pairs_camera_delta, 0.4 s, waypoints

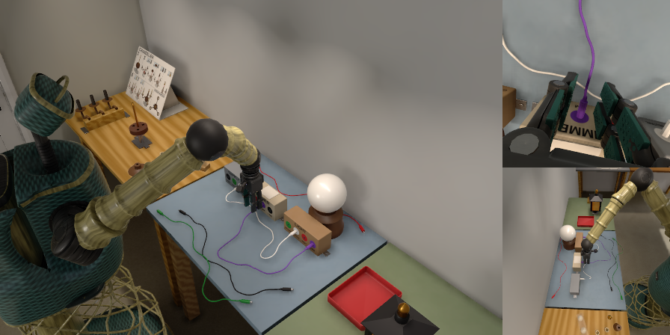R 8 144 1878, 6 79 61, -59 -47 66, 34. Camera 1335, -6 -79 -61

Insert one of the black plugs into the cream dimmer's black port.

position x=+29 y=+77 z=-135 rotation rx=+1.1 ry=+13.9 rz=+10.5
